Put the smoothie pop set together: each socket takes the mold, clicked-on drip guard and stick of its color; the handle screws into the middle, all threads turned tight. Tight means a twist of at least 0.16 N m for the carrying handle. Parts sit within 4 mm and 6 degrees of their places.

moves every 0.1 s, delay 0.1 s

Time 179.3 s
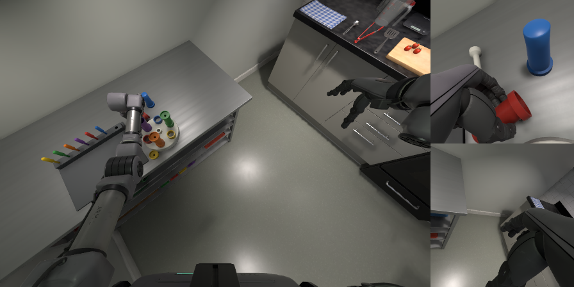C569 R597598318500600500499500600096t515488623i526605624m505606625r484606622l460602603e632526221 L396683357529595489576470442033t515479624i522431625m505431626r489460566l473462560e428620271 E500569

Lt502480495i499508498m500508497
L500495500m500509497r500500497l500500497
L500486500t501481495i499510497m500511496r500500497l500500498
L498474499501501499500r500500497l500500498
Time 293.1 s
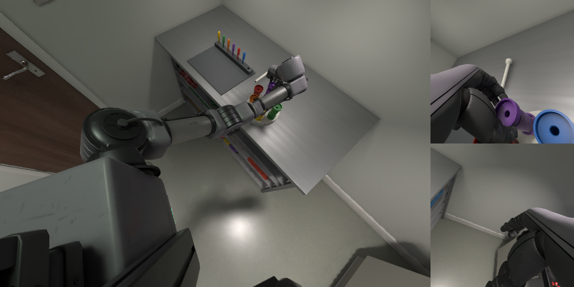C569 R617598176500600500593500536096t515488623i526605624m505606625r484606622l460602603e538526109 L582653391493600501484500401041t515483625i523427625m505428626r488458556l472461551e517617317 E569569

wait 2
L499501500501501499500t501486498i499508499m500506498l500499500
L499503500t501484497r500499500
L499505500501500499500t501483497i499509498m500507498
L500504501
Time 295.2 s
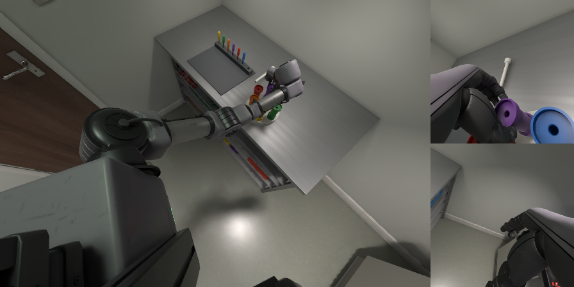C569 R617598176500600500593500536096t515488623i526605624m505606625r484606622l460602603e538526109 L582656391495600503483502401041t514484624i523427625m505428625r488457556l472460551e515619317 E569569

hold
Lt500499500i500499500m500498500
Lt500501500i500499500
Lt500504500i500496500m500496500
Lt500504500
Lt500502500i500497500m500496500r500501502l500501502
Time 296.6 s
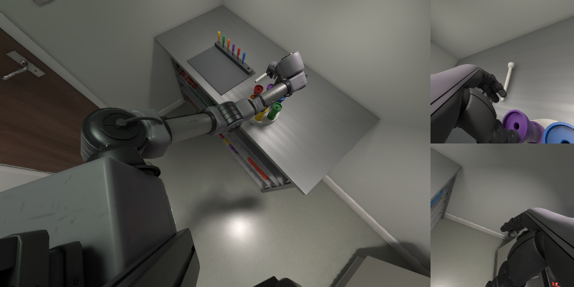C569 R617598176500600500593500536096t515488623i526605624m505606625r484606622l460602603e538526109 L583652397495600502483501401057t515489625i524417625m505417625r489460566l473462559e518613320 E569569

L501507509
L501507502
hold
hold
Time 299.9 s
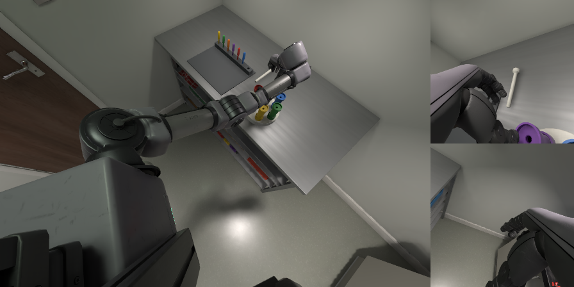C569 R617598176500600500593500536096t515488623i526605624m505606625r484606622l460602603e538526109 L583645399495600503483502401057t515489624i524417625m505417625r489460566l473462559e519610322 E569569

hold
hold
B498505498
B495513494
B491522490
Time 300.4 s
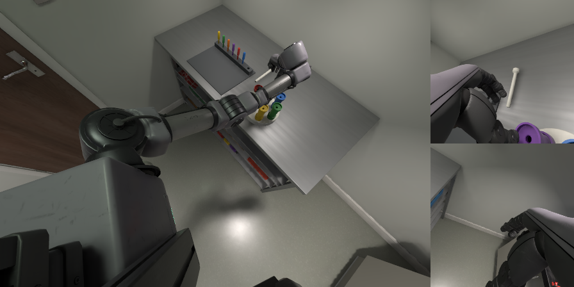C569 R616598176500600500593500536096t515488623i526605624m505606625r484606622l460602603e536526111 L583645400495600503483502402057t515489624i524417625m505417625r489460566l473462559e518610323 E569569

B487530486
B484538483
B481546479
B479552477
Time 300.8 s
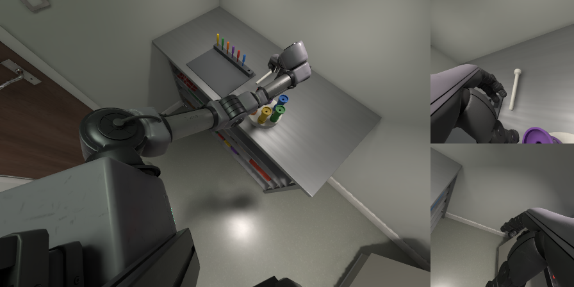C568 R605595178500600500593500536096t515488623i526605624m505606625r484606622l460602603e523523114 L571642402495600503483502401057t515489624i524417625m505417625r489460566l473462559e506607327 E569569

B478556475
B476562473
B475562472
B475563472
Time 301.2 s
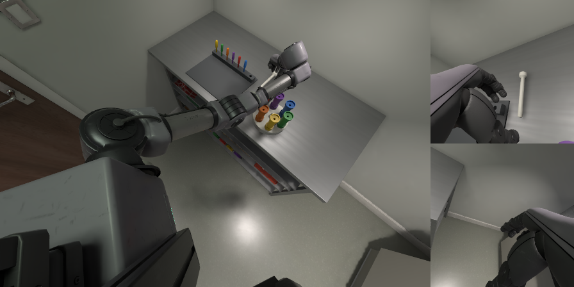C569 R607597177500600500594500534096t515488623i526605624m505606625r484606622l460602603e523525114 L578643401495600503481502402057t515489624i524417625m505417625r489460566l473462559e511608327 E569569

B475563471
B475562472
B476559473
B478555475
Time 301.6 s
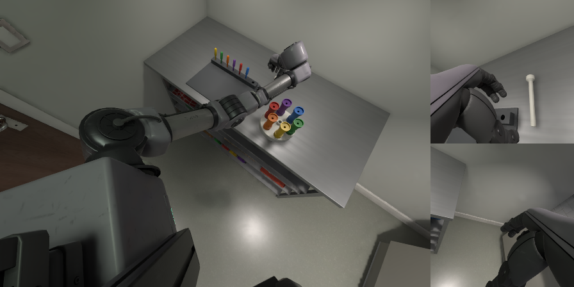C568 R604593179500600500594500533096t515488623i526605624m505606625r484606622l460602603e520521117 L577640404495600503480502402057t515489624i524417625m505417625r489460566l473462559e510604330 E569569

B480550478
B482544480
B485536484
B489527488
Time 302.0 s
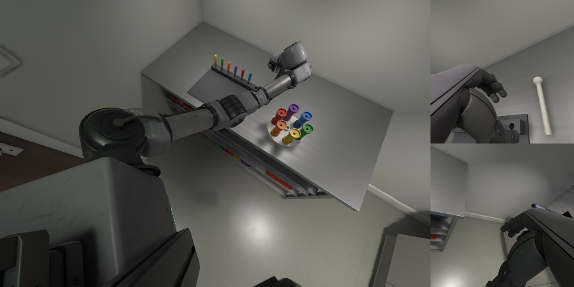C569 R605596174500600500594500535096t515488623i526605624m505606625r484606622l460602603e525524109 L574643398495600503482502402057t515489624i524417625m505417625r489460566l473462559e509607322 E569569

B492519491
B496510495
hold
hold
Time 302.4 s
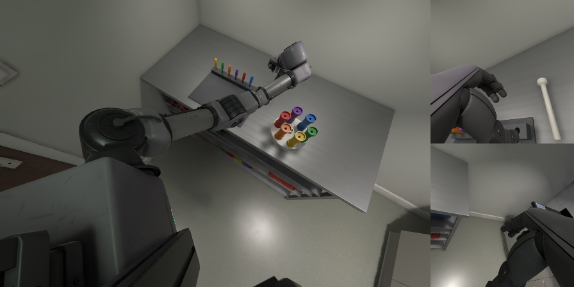C569 R612598168500600500594500535096t515488623i526605624m505606625r484606622l460602603e533526102 L582644392495600503482502402057t515489624i524417625m505417625r489460566l473462559e517609315 E569569

hold
hold
hold
L494501503500503500500
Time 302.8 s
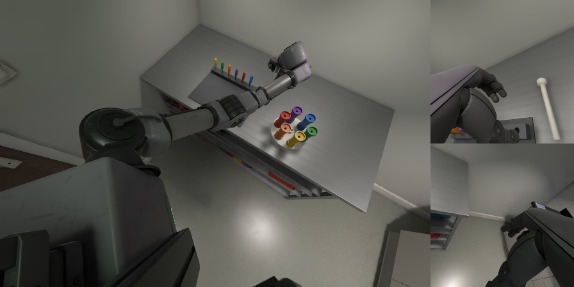C569 R613598167500600500594500535096t515488623i526605624m505606625r484606622l460602603e533526102 L582644391495600503482502402057t515489624i524417625m505417625r489460566l473462559e517609315 E569569

L488502507500506500500t500498500i500502500m500502500
L482505512499509499500t500495500i499506500m500505500
L479506514498513499500t500491500i499509500m500509500
L477507515499515499500t500489500i499510500m500510500
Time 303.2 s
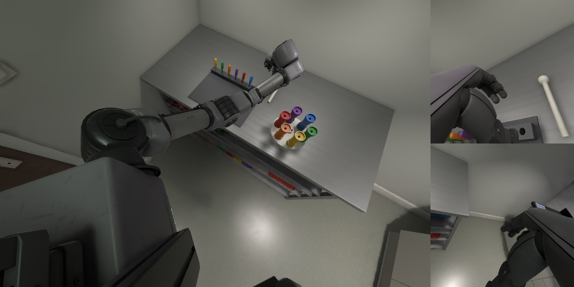C569 R613598167500600500594500535096t515488623i526605624m505606625r484606622l460602603e533526102 L575646396496600502469501405047t515484624i523423625m505422625r489460566l473462559e509615319 E569569

L477506515499516498500t500499500i500501500m500501500
L477506515499516498500t500494499i500503500m500503499r500500499l500500499
L478506514499516499500t500501500m500503500r500501500l500501500
L478507514498516499500t500497500i500505500m500505500
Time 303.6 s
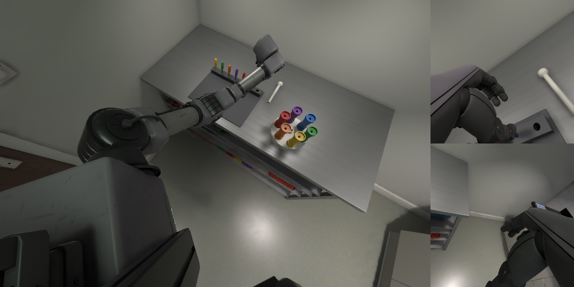C569 R613598167500600500594500535096t515488623i526605624m505606625r484606622l460602603e533526102 L565649402498600502447501415035t515478624i523428625m505427625r489460565l473462559e495620327 E569569

L479507514498514499500t500500501i500501500m500500501r500500501
L483508511499509499500t500493499i500503499m500502499r500499499l500500499
L490509506500505499500t500499500i500501500m500501500r500499500l500499500
L496506502t500498499m500502499
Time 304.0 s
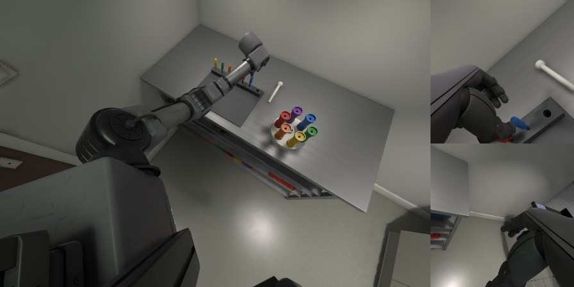C569 R612593175500600500593500536096t515488623i526605624m505606625r484606622l460602603e533521109 L556647413500600500435500424029t515475624i522431625m505430625r489460565l473463559e485615338 E569569

Lt500494499i500503500m500504499r500500499l500500499
Lt500500501i500499500m500501500r500501500l500500501
Lt500496500i500502500m500502500r500500499l500500499
Lt500504501i500499501m500498501r500500501l500500501
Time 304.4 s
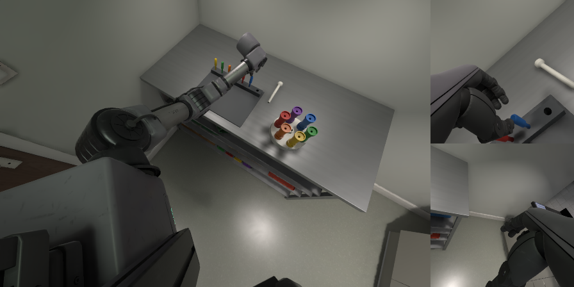C569 R613598167500600500594500535096t515488623i526605624m505606625r484606622l460602603e533526102 L558653407500600500435500424025t515472624i522432625m505433625r489460565l473462559e486620332 E569569

Li500499500
L501503500
L501509500
L501515500499501500500
L500519500
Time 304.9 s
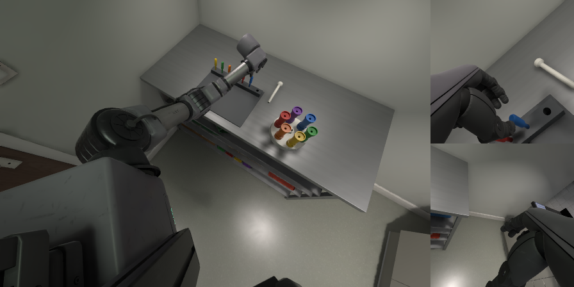C569 R613598167500600500594500535096t515488623i526605624m505606625r484606622l460602603e533526102 L559655407500600500434500425030t515476624i523430625m505431625r489460566l473462559e487621331 E569569

L500518500t500496500i500503500m500503500
L500515499t500494500i500504500m500505500
L500509500m500505500
L500504500t500495500i500504500m500505500
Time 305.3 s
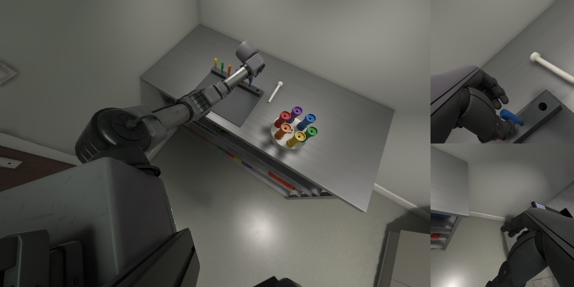C569 R613598167500600500594500535096t515488623i526605624m505606625r484606622l460602603e533526102 L559662407500600499434500425025t515473624i522433625m505433625r489460566l473462559e487622330 E569569

Lt500496500i500504500m500505500
Lt500496500i500504500m500505500
Lt500496500i500504500m500505500
Lt500495500i500504500m500505500
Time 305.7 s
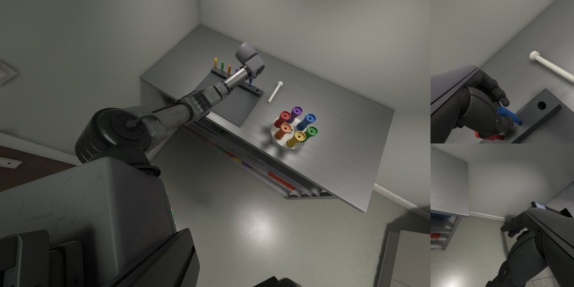C569 R613598167500600500594500535096t515488623i526605624m505606625r484606622l460602603e533526102 L559663407500600499434500425013t515467625i522438625m505440626r489460566l473462559e487622330 E569569

Lt500500499i500504501m500500499
Lt500501499i500504500m500500499
Li499506500
Lt500494499i500502499m500503499
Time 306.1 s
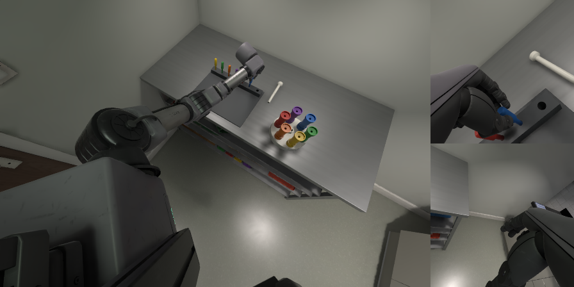C569 R613598167500600500594500535096t515488623i526605624m505606625r484606622l460602603e533526102 L559663407500600499434500425011t515467624i521441626m505440625r489460566l473462559e487622330 E569569

Lt501487497i500503498m500505498r500500498l500500498
L500495500t501489498i500501499m500504499r500500497
L500485500t501489497i500504498m500505498l500500497
L501471500t501489497i500506498m500506498r500500497
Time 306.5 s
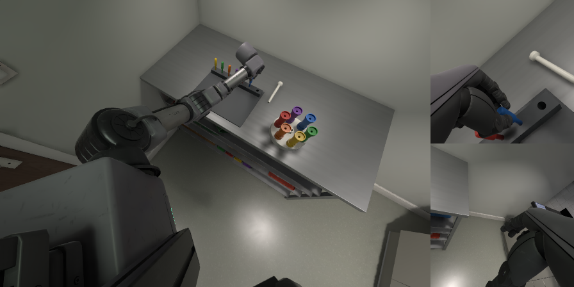C569 R613598167500600500594500535096t515488623i526605624m505606625r484606622l460602603e533526102 L559661407500600499434500425009t515465624i521442625m505441625r489460564l473462558e487621331 E569569

L503458498500501500500m500507497r500500497l500500498
L509454491500502500500t501488496l500500498
L519459479500504500500m500507497r500500497l500500498
L528466469499505500500t501486495i499507498m500508496l500500498
